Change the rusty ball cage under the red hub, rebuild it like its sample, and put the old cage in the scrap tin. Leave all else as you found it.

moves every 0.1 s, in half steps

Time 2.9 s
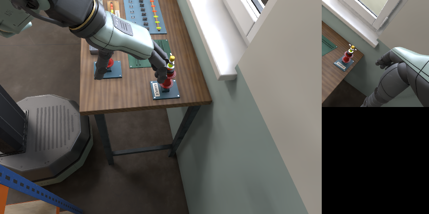C558 R490596335500600500597500524115t519487648i527625649m505626650r484626645e405586365

hold
B495500500
B483500500
B471500500
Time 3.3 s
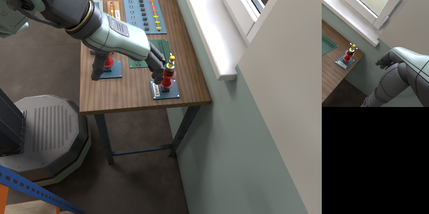C558 R487597334499600500597501524115t519487648i527625649m505626650r484626645e402586364

B465500500
B468500500
B480500500
hold
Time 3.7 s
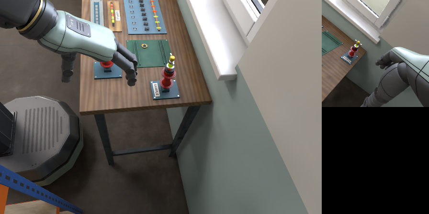C558 R473595330501600500597499524115t519487648i527625649m505626650r484626645e389587361

hold
hold
hold
hold
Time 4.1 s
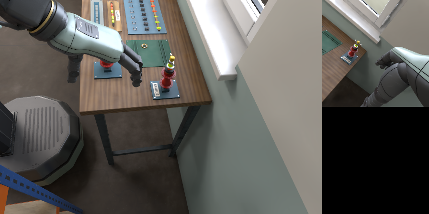C558 R475596331500600500597500524115t519487648i527625649m505626650r484626645e390586361

hold
hold
hold
hold
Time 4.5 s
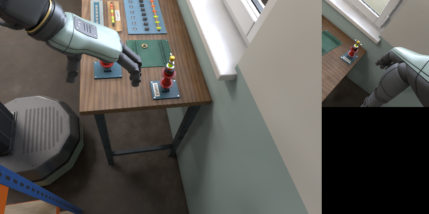C558 R475597331500600500597500524115t519487648i527625649m505626650r484626645e389587361

hold
Rm500499500
Ri497500500m500482500r500490501
Ri495500500m500452485r500456495
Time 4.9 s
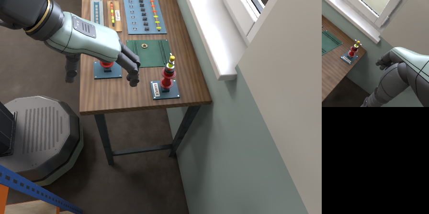C558 R475596331500600500597500524113t519487648i526625649m505613650r484618646e389586361

Ri494500499m502436458r502427464
Ri495500499m503451445r503440441
Ri497502499m502478459r503472448
Rr501496472
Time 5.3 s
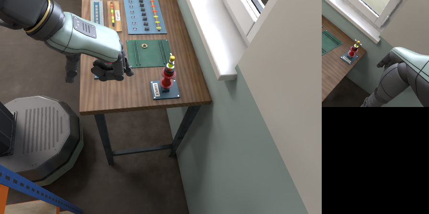C558 R475596331500600500597500524082t520487647i520622649m508553593r487548587e389587361

Rm500499494r500500490
Rr500500495
R498502508t500503501i500496501
R495506524t500507501i500492501
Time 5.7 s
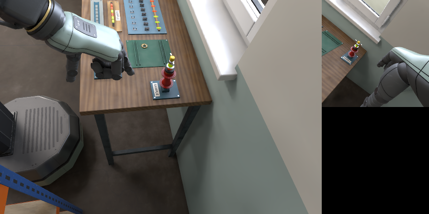C558 R475597332500600500597500524079t520489648i520620650m508553590r487548580e389587362

R493512540500502498500t500509501i500490501
R491514548t500510500i500492499
R489514550500502498500t500510500
R491514550t500510500i500495499
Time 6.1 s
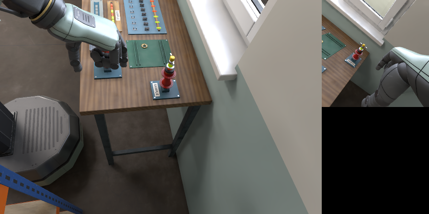C558 R473600342502600500597498523060t520502649i520609650m508553590r487548580e384590368

R491514550502500496500t500510500i500493500
R491516550t500510496i500490496
R491516552502502498500t500511489i500489490
R489516552t501510484i501490485
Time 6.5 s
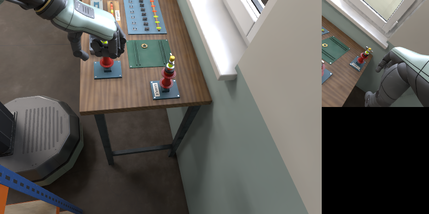C558 R471603354504600501597496522038t520517641i520595642m508553590r487548580e377593375

R491514552500502498500i502492485
R491514550500502496500t502506490i502492491
R491516550t502507495i502491496
R489516550502500498500t501510497
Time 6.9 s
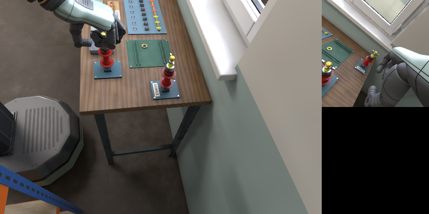C558 R469606365505600501598495521024t522525629i523584630m508552590r487548580e370595381

R491514552502502498500t500509499i501495500
R491514552i500496500
R489516550502500498500t500501500
R491516550502502496500t500499500
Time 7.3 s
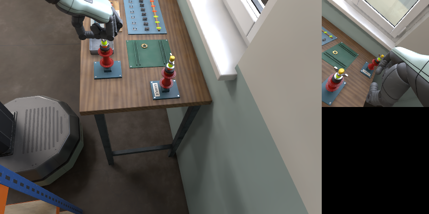C558 R466610376507600501598493520015t522532629i523579630m508552590r487548580e362596385

R491514550t500501500
R489514550500500498500t500501499i500497499r500500499
R491516552500500498500t500506498i501492498m500500497r500500497
R491516552502502498500t500500501i500500501m501500500r500500499
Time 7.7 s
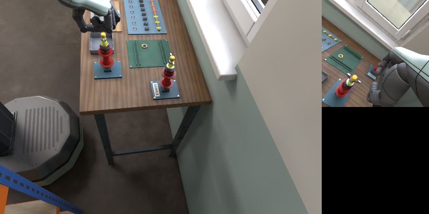C558 R464613388508600501598492519009t522535627i524574629m508552588r487548578e355596387

R491516548502502496500t500500501i500503501m500500501r500500501
R491520546
R493526536
R496534518
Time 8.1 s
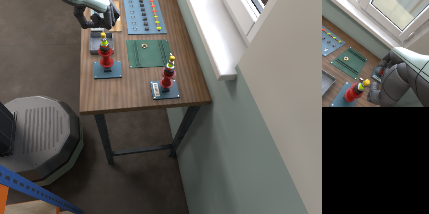C558 R463618396510599502598490518012t522534629i524579631m508552590r487548580e349596387

R500530504
R500516498
hold
hold
hold
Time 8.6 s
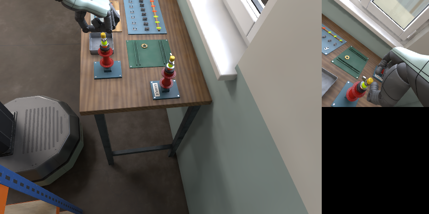C558 R463621396510599502598490518012t522534629i524579631m508552590r487548580e347596387

R502516504
R504532506
R502536504
R500530502
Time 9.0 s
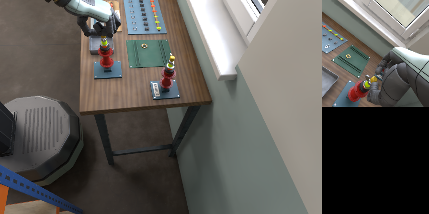C558 R463627397510600502598490518012t522534629i524579631m508552590r487548580e346596387

R500516500
hold
R500500500
hold
Rt500502500i500498500
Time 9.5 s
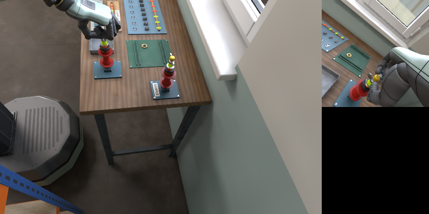C558 R463629397510599502598490518012t522534629i524579631m508552590r487548580e345596387

Rt500505500i500495500
Ri500495500
Ri500495500
Ri501495500
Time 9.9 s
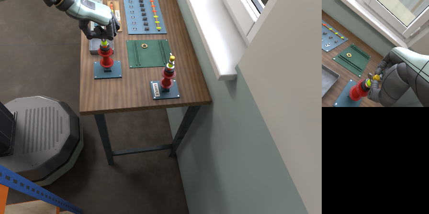C558 R463629397510599502598490518005t522539629i524574631m508552590r487548580e345596387

Rt500501500i500500499
Rt500502500i500501499
Rt500503500
Rt500504500
Rt500504500
Rt501503498i501495498m500500499
Rt502513492i503486493m500500497r500500497
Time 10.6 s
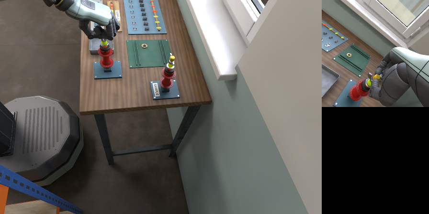C558 R463629397510599502598490518001t523543629i524574630m508552589r487548580e345596387

Rt503521486i504478487m500500496r500500496
Rt503523485i504477486m500500496
Rt503524486i504476486m500500496r500500497
Rm500500496r500500497
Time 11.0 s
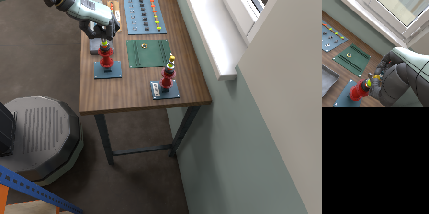C558 R463629397510599502598490518000t523544628i524572630m508552584r487548575e345596387

Rm500500496r500500497
Ri505477485m500500496r500501497
Rt504524485m500500496r500501497
R500496498
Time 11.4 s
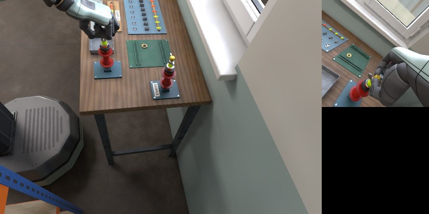C558 R463629397511599502598489518000t523544628i524572630m508553578r487549571e345596387

R500478498m500501497r500501497
R500458498
R500454498
R500468500t503519490i504479487r500502499
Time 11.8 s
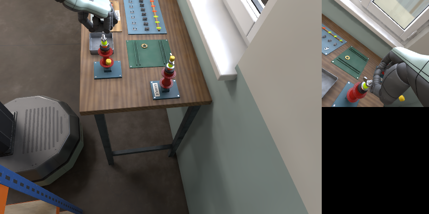C558 R463621397510599502598489518000t523552624i526565627m508554576r487550568e347596387

R500484500t503518490
Rt499494504i499503503m500499514r500498512
Rt499497504i499500503
Rt499499503i499498502r500498509
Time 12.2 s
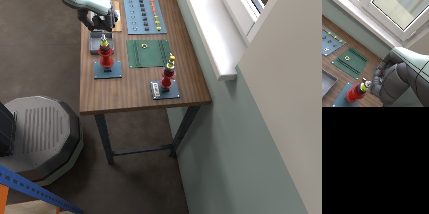C558 R463620397510599502598490518000t522549628i525566631m508552589r487549579e348596387

Ri500496501
Rt501509495i502490494m500500498r500500498
Rt502510495i502490494m500500496r500500496
Rt501505498i501495497
